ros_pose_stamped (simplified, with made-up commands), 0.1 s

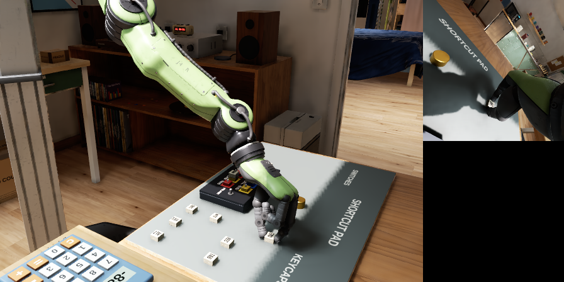R 268 -692 25, -22 -19 -96, 50 -86 6, 6, tips 14 31 124, 16 60 125, 6 44 72, -10 40 64. Base. Camera -91 -1170 445, 41 83 -37, 90 -44 0
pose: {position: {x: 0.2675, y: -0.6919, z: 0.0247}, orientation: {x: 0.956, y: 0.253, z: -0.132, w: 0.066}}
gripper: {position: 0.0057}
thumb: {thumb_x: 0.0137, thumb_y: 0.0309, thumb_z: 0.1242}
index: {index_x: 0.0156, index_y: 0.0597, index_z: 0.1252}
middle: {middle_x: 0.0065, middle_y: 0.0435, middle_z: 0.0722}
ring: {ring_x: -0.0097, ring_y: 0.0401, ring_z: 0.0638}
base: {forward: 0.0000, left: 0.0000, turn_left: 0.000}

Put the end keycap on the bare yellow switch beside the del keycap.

pose: {position: {x: 0.2664, y: -0.6921, z: 0.0245}, orientation: {x: 0.956, y: 0.254, z: -0.131, w: 0.066}}
gripper: {position: 0.0000}
thumb: {thumb_x: 0.0162, thumb_y: 0.0385, thumb_z: 0.1224}
index: {index_x: 0.0163, index_y: 0.0528, index_z: 0.1234}
middle: {middle_x: 0.0065, middle_y: 0.0435, middle_z: 0.0693}
ring: {ring_x: -0.0097, ring_y: 0.0401, ring_z: 0.0609}
